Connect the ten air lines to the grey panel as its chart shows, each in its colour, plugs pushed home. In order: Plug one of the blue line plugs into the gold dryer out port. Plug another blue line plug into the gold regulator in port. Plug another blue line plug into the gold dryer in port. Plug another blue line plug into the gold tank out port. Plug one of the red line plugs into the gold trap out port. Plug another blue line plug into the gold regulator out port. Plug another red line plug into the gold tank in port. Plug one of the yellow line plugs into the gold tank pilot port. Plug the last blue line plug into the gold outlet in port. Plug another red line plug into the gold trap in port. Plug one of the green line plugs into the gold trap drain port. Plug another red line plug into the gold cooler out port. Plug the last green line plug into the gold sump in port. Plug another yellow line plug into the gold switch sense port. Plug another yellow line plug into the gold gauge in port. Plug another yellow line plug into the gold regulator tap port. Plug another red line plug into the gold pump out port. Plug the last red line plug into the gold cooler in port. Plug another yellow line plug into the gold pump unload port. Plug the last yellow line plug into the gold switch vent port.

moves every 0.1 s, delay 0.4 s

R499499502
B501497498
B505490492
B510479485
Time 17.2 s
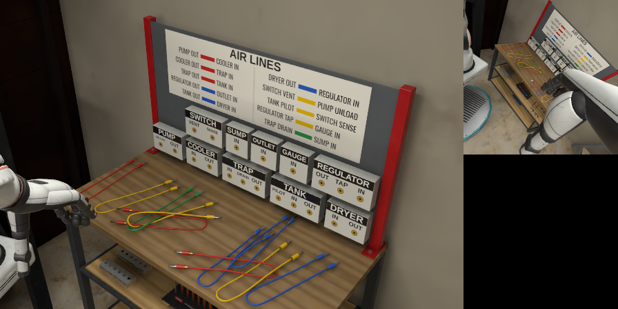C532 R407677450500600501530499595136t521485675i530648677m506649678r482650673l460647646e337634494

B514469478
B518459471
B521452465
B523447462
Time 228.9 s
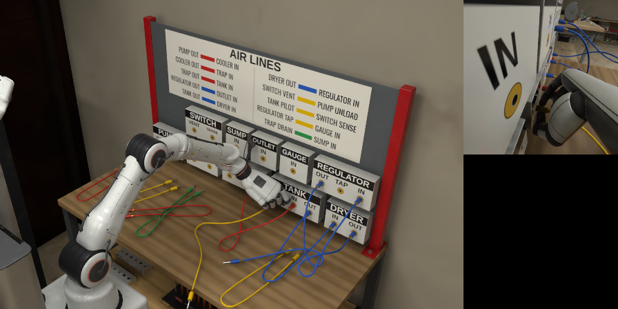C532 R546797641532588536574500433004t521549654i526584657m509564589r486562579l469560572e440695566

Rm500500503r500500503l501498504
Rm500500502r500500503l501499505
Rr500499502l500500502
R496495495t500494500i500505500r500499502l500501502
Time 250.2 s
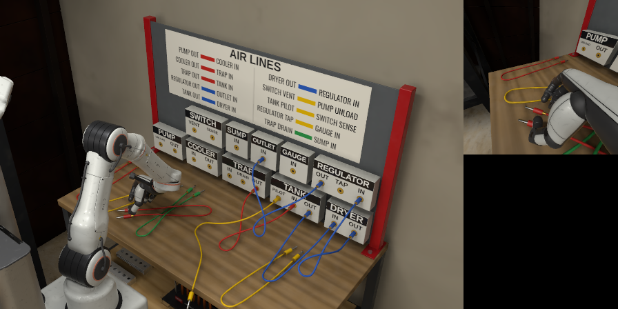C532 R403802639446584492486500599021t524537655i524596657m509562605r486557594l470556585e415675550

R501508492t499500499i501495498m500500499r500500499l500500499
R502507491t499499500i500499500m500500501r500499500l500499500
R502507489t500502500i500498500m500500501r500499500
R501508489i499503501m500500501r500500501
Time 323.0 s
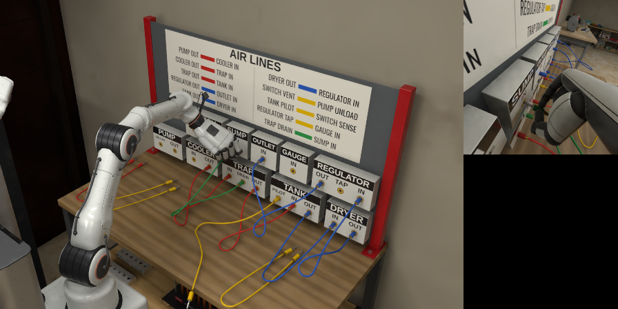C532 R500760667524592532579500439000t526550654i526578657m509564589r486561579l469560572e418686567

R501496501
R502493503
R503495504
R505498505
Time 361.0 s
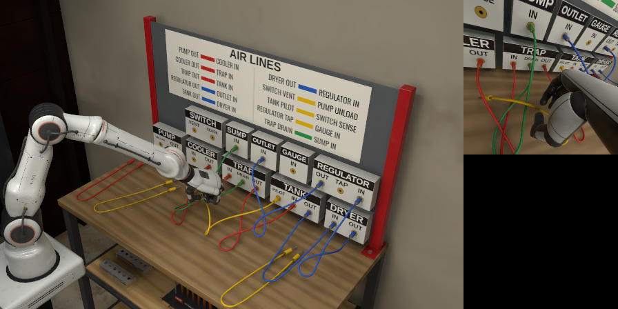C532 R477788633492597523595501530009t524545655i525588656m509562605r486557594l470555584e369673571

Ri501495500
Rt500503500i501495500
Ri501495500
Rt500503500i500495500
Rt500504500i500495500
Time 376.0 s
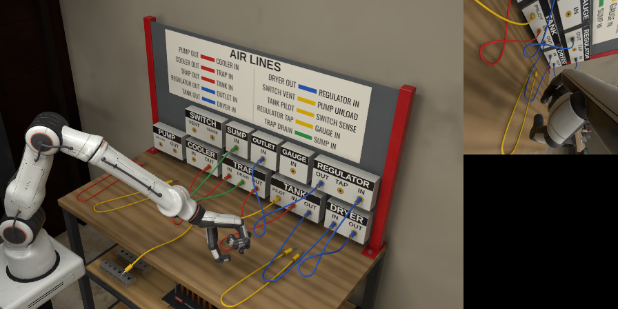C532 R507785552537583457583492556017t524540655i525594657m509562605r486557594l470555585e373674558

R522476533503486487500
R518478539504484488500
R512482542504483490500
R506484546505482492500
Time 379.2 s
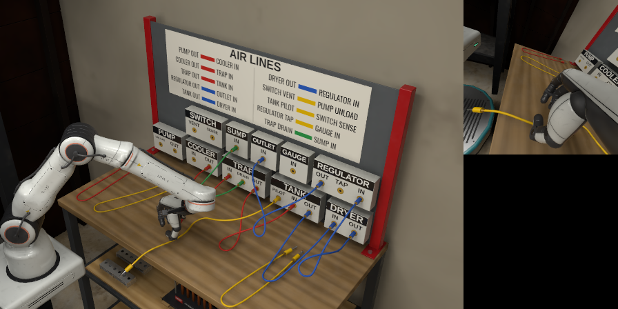C532 R443798599475597501454488588017t524540655i525594657m509562605r486557594l470555585e392685563

hold
hold
hold
R494504504500499500500t500505500i500495500
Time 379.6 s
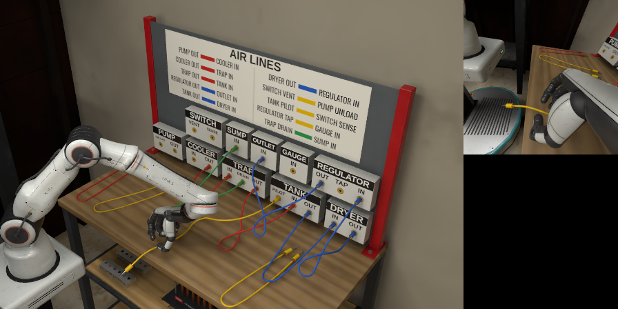C532 R436802584464591478445499584017t524540655i525594657m509562605r486557594l470555585e395688564

R489508508
R489510509500499499500t500501500i500498500
R491511507500498499500t500501499i500498499m500500499r500500499l500500499
R494512504t500499500i500498500m500500501r500501500l501500500
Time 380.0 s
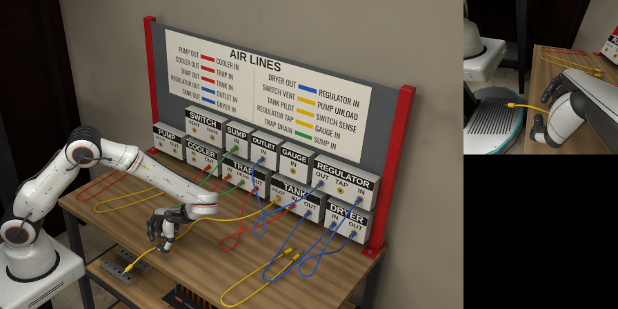C532 R435802584464590477445499583017t524540655i525594657m509562605r486557594l470555585e395688564

R496512502i500498499r500501500
R498511501t501503499i501495498m500500498r500500498l501500498
R499509500t500501500i500498500m500501500r500499500l499500500
R499505500t500504499i500496499m500501498r500500498l500500498
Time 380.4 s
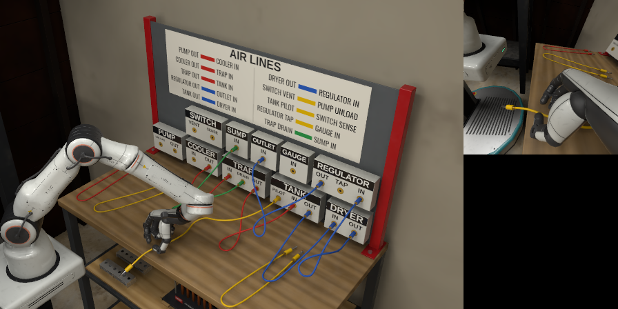C532 R431806587465591476443500582012t524543655i525591657m509562605r486557594l470555585e395688566

Rt500500501i500502501m500500502r500500502l500500501
Rr500500501
Ri500502501m500500502
hold
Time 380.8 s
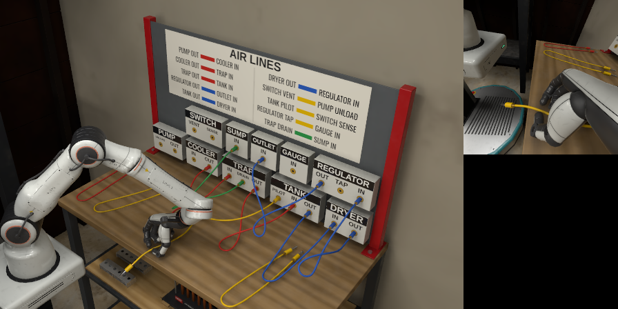C532 R430812588465590476443500582008t525545654i525587656m509561604r486557592l470555583e397690567

Rt500502500i500498500
Rt500505500i500495500
hold
Ri500495500
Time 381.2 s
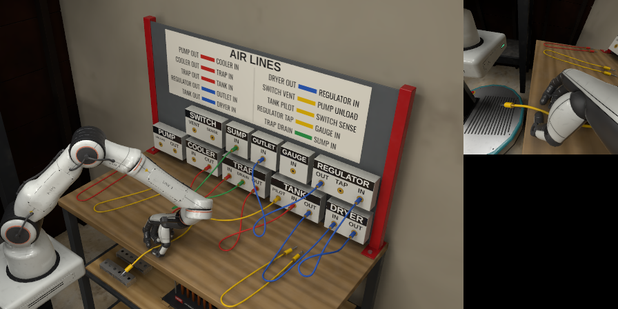C532 R430812588465591476443500582008t525546654i525588656m509561605r486557594l470555584e397690567

Rt499502500i500495500
Rt499502500i500495500
Rt499503500i500495500
Rt500503500i501495500
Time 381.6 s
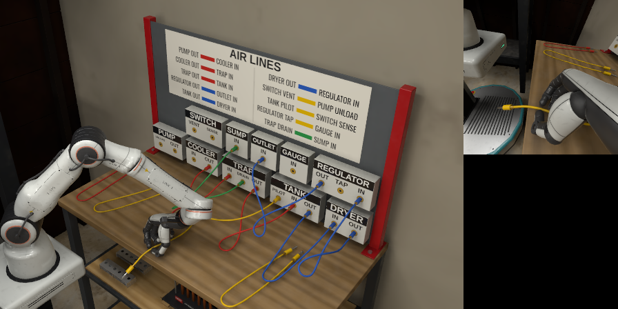C532 R430812588465591476443500582001t525550654i525584656m509562605r486557594l470555584e397690567

Rt500504500i501495500
Ri501495500
Rt499500500i501494499
Rt500503498i500496497m500500499r500500499
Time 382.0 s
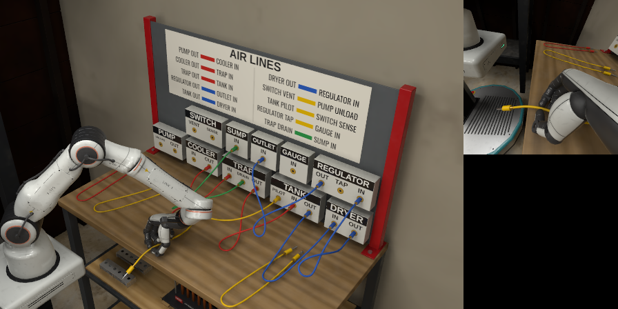C532 R430812588465591476443500582000t525553654i526579657m509561605r486557594l470555584e397690567

Rt500507497i501493496m500500496r500500496l501501497
Rt501511495i502490494m500499495l501501496
Rm500500495r500500496
Rm500500495r500500496l501501496
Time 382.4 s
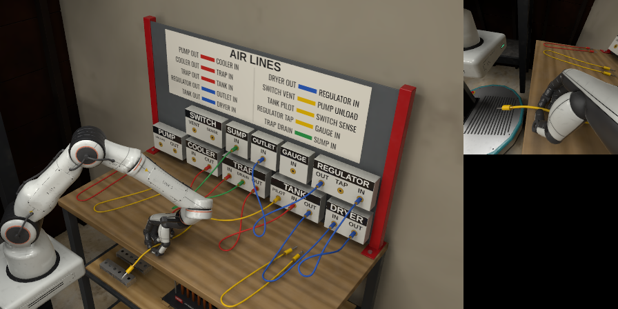C532 R430812588465591476443500582000t525552655i527576658m509561605r486557593l470555584e397690567

Ri501491495m500500496r500500496
Rm500500496r500501496l500501497
Rm500500496r500501496l500501497
Rm500500496r499501496l500501497
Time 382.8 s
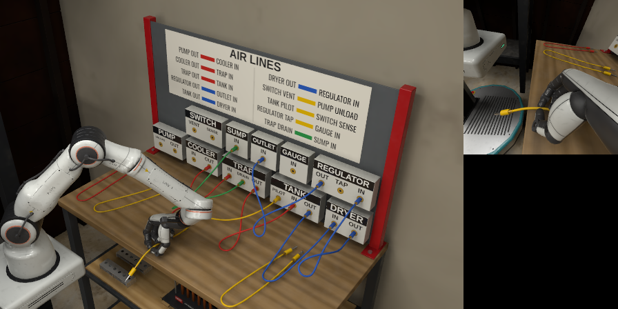C532 R430812588465591476443500582000t525553654i527576657m509561600r486557589l470556580e397690567

Rm500500496r499501496l500501497
R501498499m500501497l500501497
R504495499500499500500m500501497r500502498
R509491498500497500500t500508497i501492496m500502498
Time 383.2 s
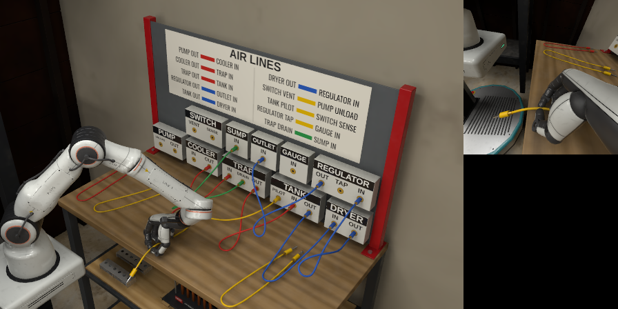C532 R430812588465591476443500582000t525554654i527576657m509561595r486558584l470558577e397690567

R515487497500493500500t500505498i501495498m500502498r500502499
R521485496500487500500i501496498r499502499
R525487494499481500500i501495497m500500501
R525491493499477500500t500506498i501494497m500500501
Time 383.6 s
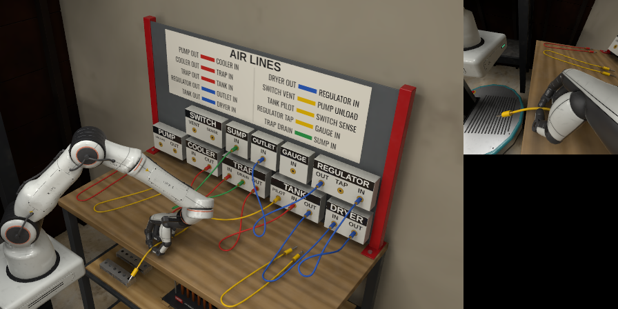C532 R432811587465591476442500581000t525554654i527576657m509562590r486559580l469559573e397690567

R524493493499475500500t500507497i501493496
R521495494499475500500t500508497i501492496
R520496494499475500500t501509496i502491495
R520497495499475500500t501510496
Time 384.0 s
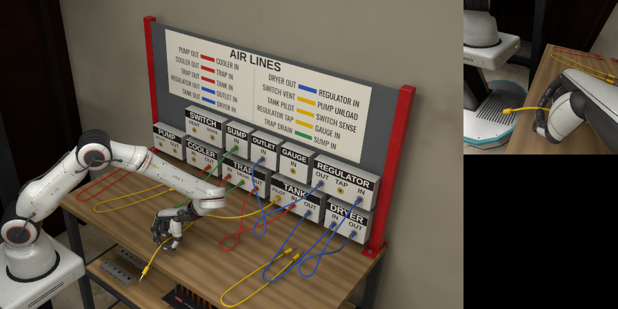C532 R442805585472591469425500567000t525553655i526576657m509564589r485561580l469559572e401694569

R520497495499475499500m500500499
R520498495499475499500
R521498495499475499500
R523499495499475499500i501490495
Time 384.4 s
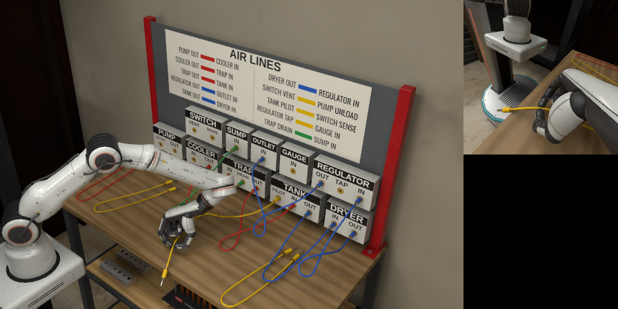C532 R453803582485591461406499535000t525554655i526576657m509564589r485561580l469559572e405701575

R527501495499475499500
R530504496500478499500
R532507500500483499500
R528511506499490499500
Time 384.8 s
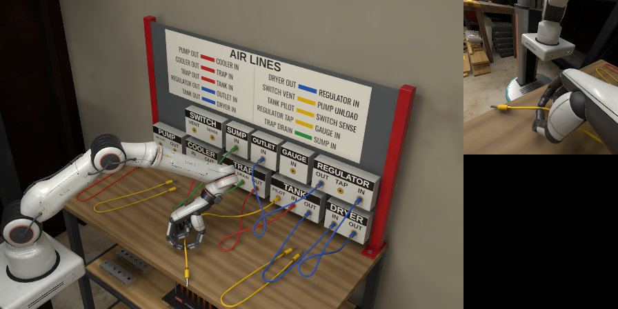C532 R463803580500591458400499498000t525554655i527576657m509564589r485561580l469559572e407704581

R519515513499495499500
R510514515
R503510513500499498500
R500506509t501508496i502492495
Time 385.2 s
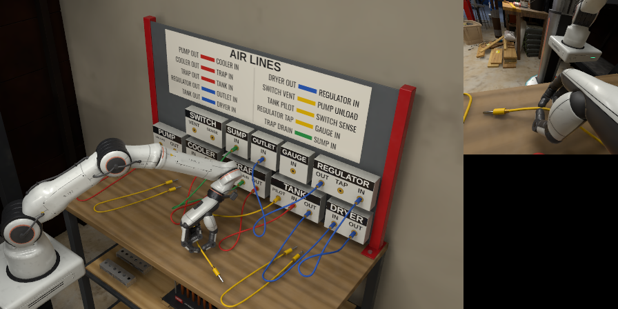C532 R477806579511591460404499471000t525554655i526576657m509564588r485561580l469559572e409710585

Rt500507497i501492496
Rt500504498i501495498
Rm500500501
hold
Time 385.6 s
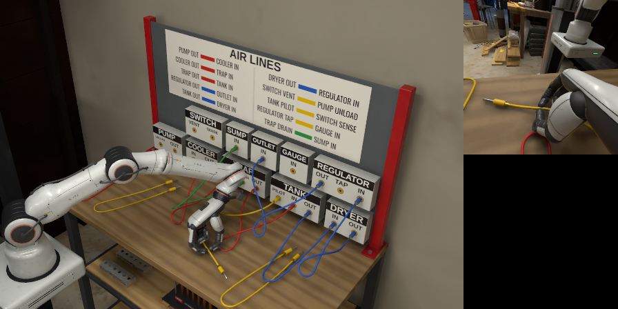C532 R481811585512591460405499468000t525554655i526576657m509564588r485561580l469559572e413720589

hold
Rm500500501r500500501l500500501
Rt500500499i500501498m500500503r500499502l501499502
Rt499489501i498513499m500499506r500499505l501499505
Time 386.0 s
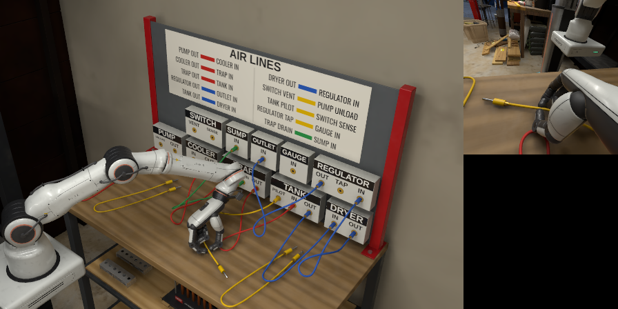C532 R481812585513591460405500468000t525553655i526576657m509564589r485561580l469559572e413720589

Rt499482501i498521499m500496511r500497511l501498506
Rt499482502i498518500m499498511l501497509
Ri499511500m499500509r500500505
Rr500500503
Rt500498500r500500502l500500502
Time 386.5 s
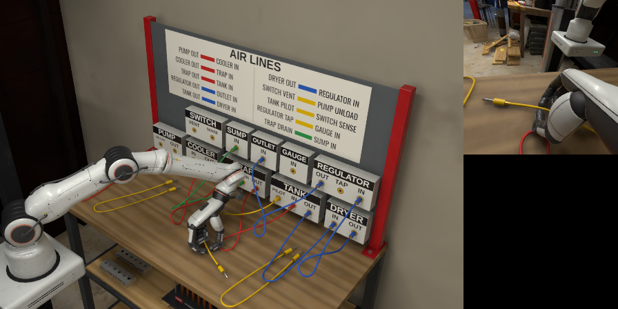C532 R481812585513591460405500468000t525551655i526580656m509563592r486560582l469558575e413720589

Rt500498499
Rt500499498
hold
Rt499500499
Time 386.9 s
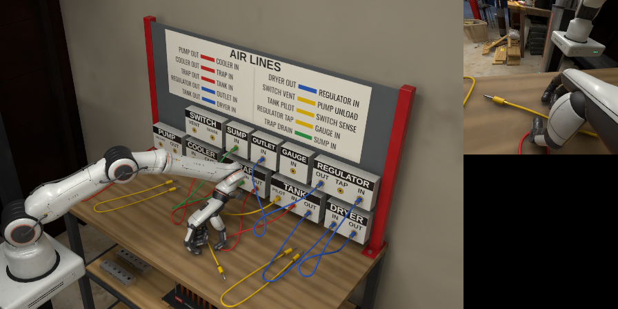C532 R481812585513591460405500468025t524534656i524599656m508562605r486558592l470555583e413720589

R500498500r500499501
R502495501t500501500
R505490502
R511482503
R516476505
R517475505
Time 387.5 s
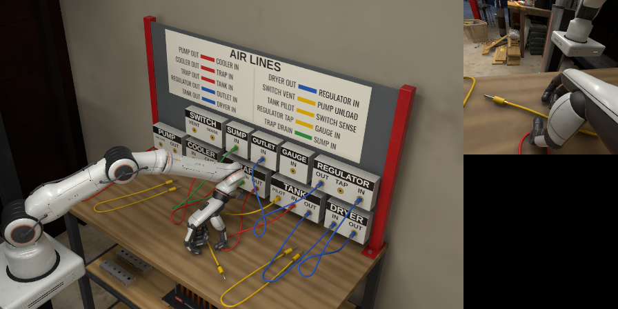C532 R482811586513591460405500468026t523533654i524599656m508562605r486557594l469555585e413720589

R514479504
R509486502
R504494500
hold
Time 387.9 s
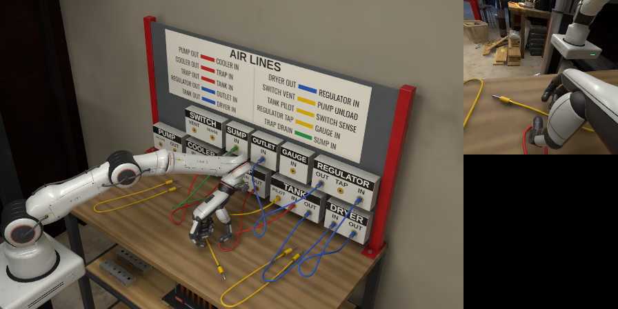C532 R487803588513591461405500468025t524534654i524599656m508562605r486557594l469555585e415725590

hold
hold
hold
hold
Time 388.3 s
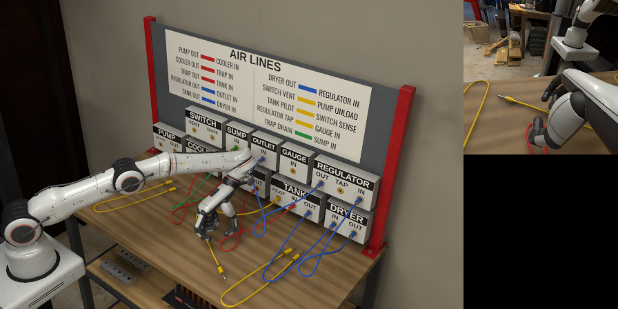C532 R491799589513591461405500468025t524534654i524599656m508562605r486557594l469555585e417732590

hold
R498498499
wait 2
R499499500
hold
R499497499501502499500t500502501i500499500
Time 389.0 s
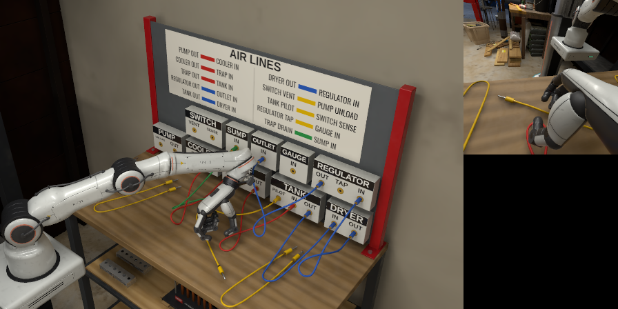C532 R491798588513591460405500468025t524534654i524599656m508562605r486557594l469555585e417732590

R499494498503507497500t500504500i500496499m500500499r500501498l501500499
R499492497507513494500t500501500i500499500m500500501r500501500l501500500
R499493496510521492500t500504499i500496499m500500498r500500498l501500498
R499494495512527491500t500499500i500500501m500500501r500500501l500500501
R500496495512529492500
R500496495512529494500l500500501
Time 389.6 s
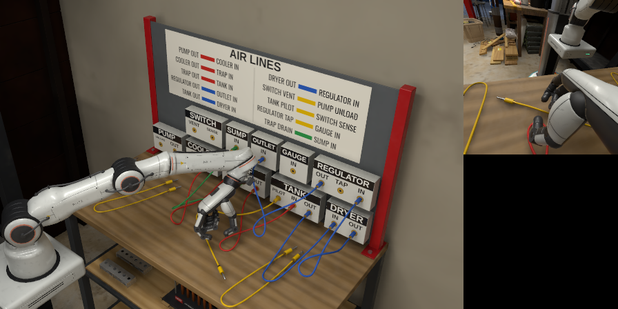C532 R491798588513591461404502472023t524536655i524598656m508562605r486557594l469555585e417731589

R500496496512529495500
R500496495511530495500
R500496495511530496500
R500497495511530498500
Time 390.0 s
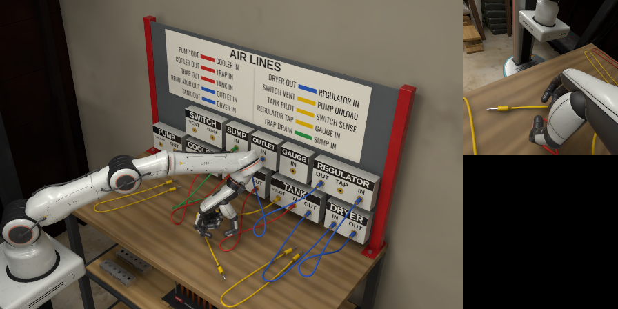C532 R491796587512595472403517516022t524536654i524597657m508562605r486557594l470555585e417723580

R500497495510530499500
R500497495509530499500
R500497495509531499500
R500497495508531500500
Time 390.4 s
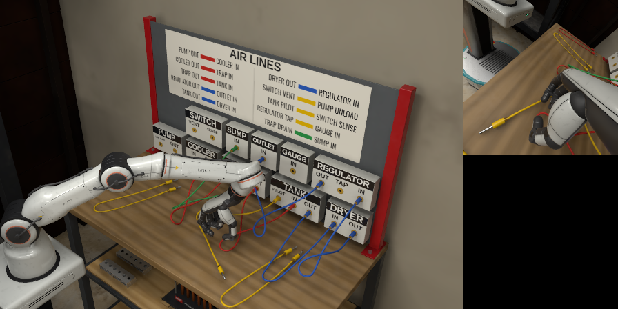C532 R491795586507598482422517560022t524536654i524597657m508562605r486557594l470555585e415714569

R500498494508531500500
R500498495507531500500
R500498495507531501500
R499498495506531501500
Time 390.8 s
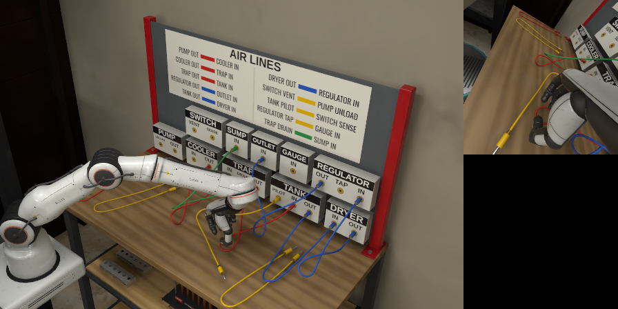C532 R492794584502600491452509588022t524536654i524597657m508562605r486557594l470555585e410705560

R499498494506531501500
R499498495505531501500
R499499494504532501500
R499498495504532500500
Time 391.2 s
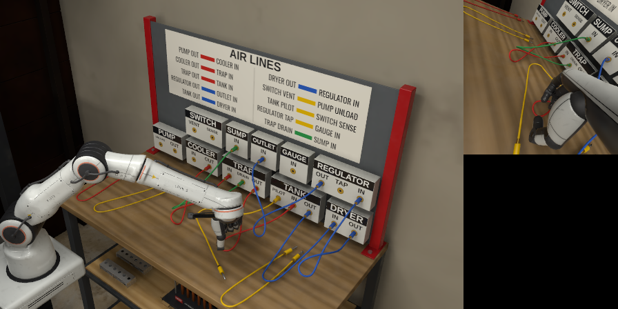C532 R493794582497600502504498600022t524536654i524597657m508562605r486557594l470555585e403695554

R498498495503531500500
R498499495502532500500
R498499495502531500500
R498499496502531499500
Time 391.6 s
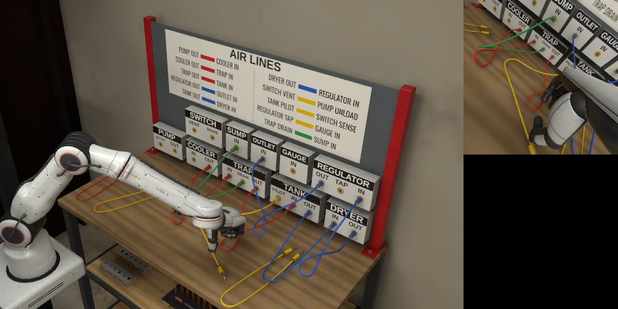C532 R493794580497599511550492586022t524536654i524597657m508562605r486557594l470555585e393686552

R499499496501532498500
R498499496500532498500
R498500496500532498500
R498500497500526498500
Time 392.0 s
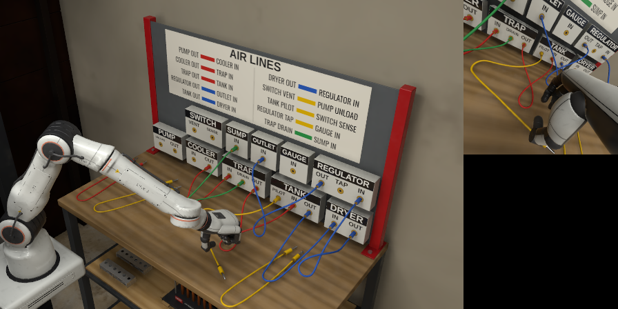C532 R493793578502599515584490553022t524536654i524597657m508562605r486557594l470555585e382678554

R498500499499516499500
R499500500498508499500
R500500501499504499500
R501499501500503499500
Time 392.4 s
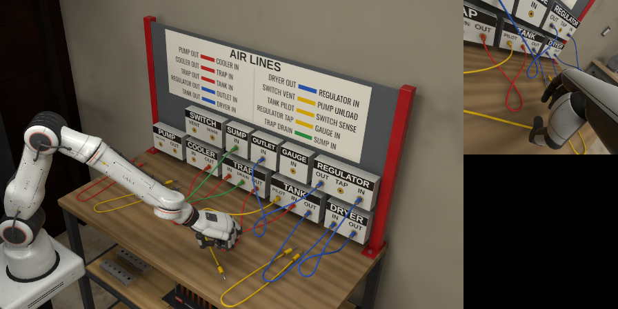C532 R494794576510598515598488513022t524536654i524597657m508562605r486557594l470555585e372673558

R501499500500504499500
R498500499499505499500
R497501499499505500500
R498500500500505500500
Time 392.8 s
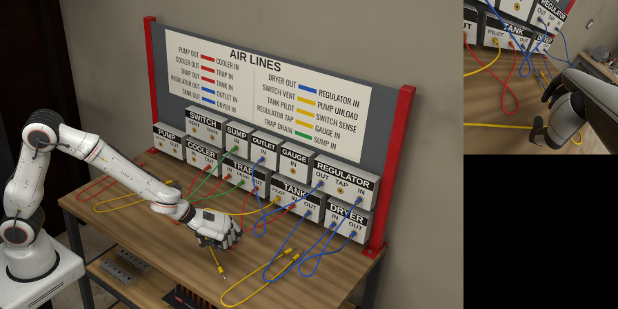C532 R494793575515598512599486496022t524536654i524597657m508562605r486557594l470555585e370672560

R499500499500504501500
R499499499500504500500
R499499499500505500500
R499500500499505500500
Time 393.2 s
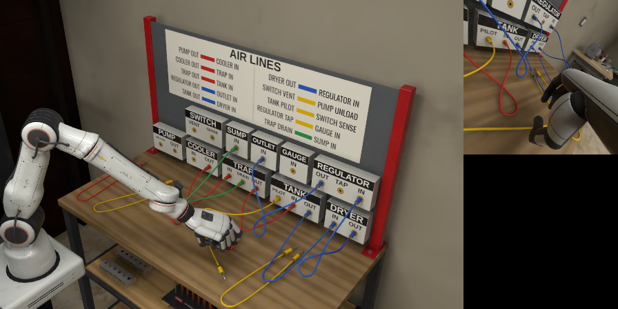C532 R494794574517598510598484489022t524536654i524597657m508562605r486557594l470555585e369672560

R499500500499505500500
R499500498500513498500
R499500496500524496500
R500500497499530495500
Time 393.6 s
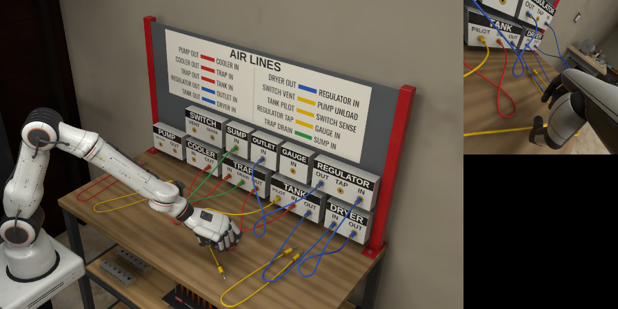C532 R494794574517598510597484482022t524536654i524597657m508562605r486557594l470555585e369672561

R500501497499532494500
R499502497498532494500
R500502497498532493500
R500503497498531493500
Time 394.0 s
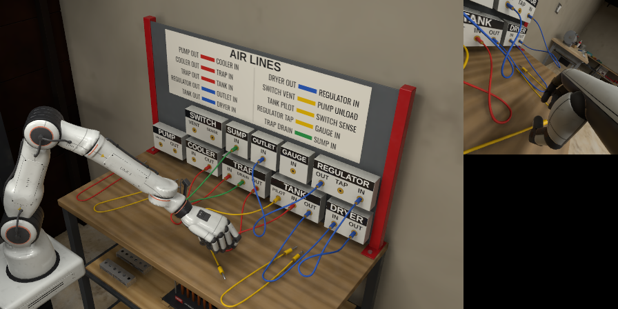C532 R494794572523597504589481458022t524536654i524597657m508562605r486557594l470555585e369672564

R500503497498531492500
R500503498499531491500
R501503499499531491500
R501503498500531491500
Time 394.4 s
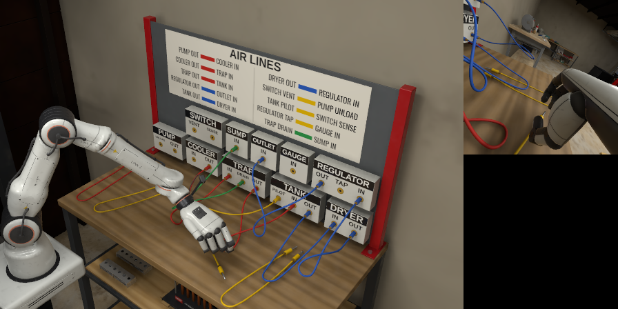C532 R494794570531594490557473422022t524536654i524597657m508562605r486557594l470555585e376676571

R501503498501531490500
R501504498501530490500
R501504498502530489500
R501504498503530489500
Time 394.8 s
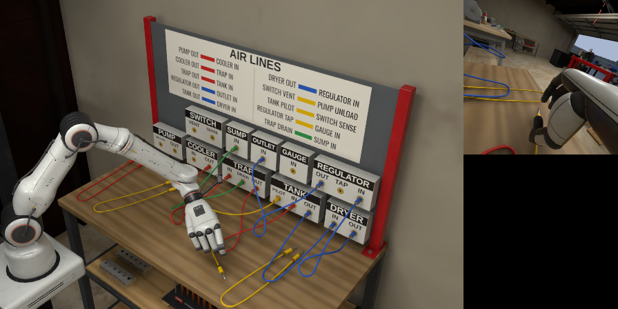C532 R495795568535590473512467406022t524536654i524597657m508562605r486557594l470555585e387685581

R501503498504529489500
R501502498503519493500
R501501498501508497500
hold
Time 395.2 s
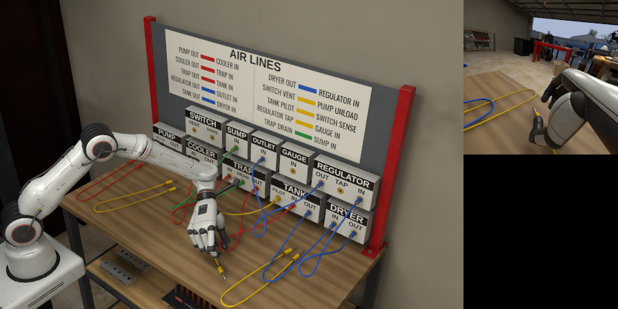C532 R495797567534585460464472411022t524536654i524597657m508562605r486557594l470555585e399698587

hold
hold
hold
R500501499502512495500
